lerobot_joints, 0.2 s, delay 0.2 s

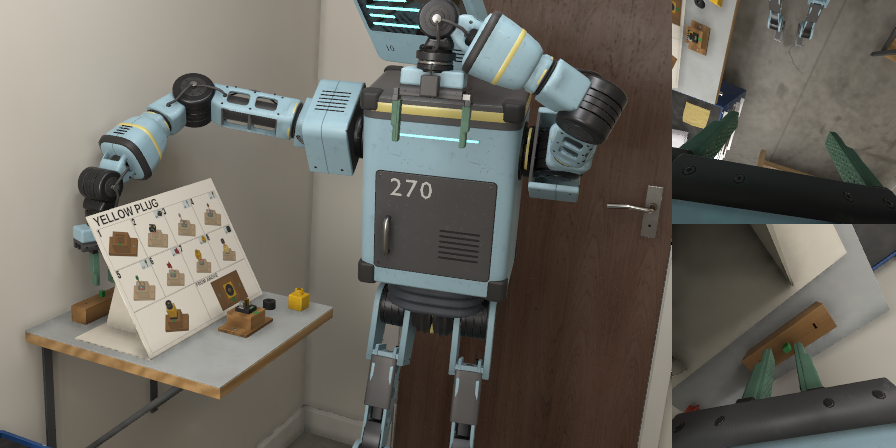R joints -26 105 -2 78 -66 57 -72, 334 -665 81, 0 1 -100, 84 -54 0, 26. L joints 122 13 -69 88 113 -115 85, 365 27 463, 0 0 -100, 0 100 0, 110. Torso joints 511. Base. Camera 1828 285 714, -92 -27 -27, -29 96 5
{"right_j1.pos": -25.5, "right_j2.pos": 105.1, "right_j3.pos": -2.3, "right_j4.pos": 78.0, "right_j5.pos": -66.0, "right_j6.pos": 57.1, "right_j7.pos": -71.8, "right_grip.pos": 23, "left_j1.pos": 121.7, "left_j2.pos": 12.6, "left_j3.pos": -68.8, "left_j4.pos": 87.9, "left_j5.pos": 113.1, "left_j6.pos": -114.9, "left_j7.pos": 84.8, "left_grip.pos": 100, "t1.pos": 510.8, "forward.pos": 0.0, "left.pos": 0.0, "turn_left.pos": 0.0}

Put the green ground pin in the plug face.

{"right_j1.pos": -27.3, "right_j2.pos": 104.8, "right_j3.pos": -0.7, "right_j4.pos": 77.6, "right_j5.pos": -66.2, "right_j6.pos": 57.0, "right_j7.pos": -75.4, "right_grip.pos": 23, "left_j1.pos": 121.7, "left_j2.pos": 12.6, "left_j3.pos": -68.8, "left_j4.pos": 87.9, "left_j5.pos": 113.1, "left_j6.pos": -114.9, "left_j7.pos": 84.8, "left_grip.pos": 100, "t1.pos": 511.1, "forward.pos": 0.0, "left.pos": 0.0, "turn_left.pos": 0.0}
